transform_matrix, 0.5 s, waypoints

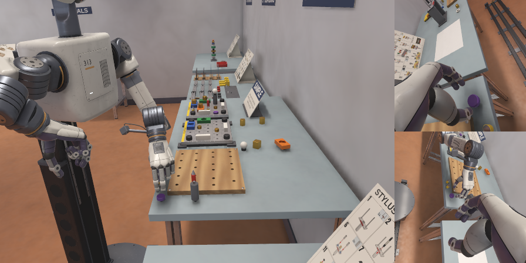R 295 -382 254, 0 0 -100, 26 97 0, 39, tips 15 20 124, 24 74 126, 6 74 125, -10 40 66, -22 39 59. L 380 -117 55, 0 0 -100, -52 85 0, 44, tips 15 -17 125, 24 -76 125, 6 -76 125, -10 -40 66, -21 -39 59. Base. Camera 792 -872 589, -31 87 -39, 95 31 -5
right matrix: -0.967 0.256 -0.002 0.295 0.256 0.967 0.005 -0.382 0.003 0.004 -1.000 0.254; gripper: 0.039; thumb: 0.015 0.020 0.124; index: 0.024 0.074 0.126; middle: 0.006 0.074 0.125; ring: -0.010 0.040 0.066; little: -0.022 0.039 0.059
left matrix: -0.854 -0.521 -0.001 0.380 -0.521 0.854 -0.001 -0.117 0.001 0.000 -1.000 0.055; gripper: 0.044; thumb: 0.015 -0.017 0.125; index: 0.024 -0.076 0.125; middle: 0.006 -0.076 0.125; ring: -0.010 -0.040 0.066; little: -0.021 -0.039 0.059
base: 0.000 0.000 0.000

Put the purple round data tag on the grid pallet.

right matrix: -0.967 0.256 -0.002 0.295 0.256 0.967 0.005 -0.381 0.003 0.004 -1.000 0.254; thumb: 0.015 0.019 0.124; index: 0.023 0.074 0.126; middle: 0.007 0.074 0.125; little: -0.021 0.040 0.059
left matrix: -0.854 -0.521 0.001 0.380 -0.521 0.854 -0.007 -0.118 0.003 -0.006 -1.000 0.047; thumb: 0.015 -0.017 0.124
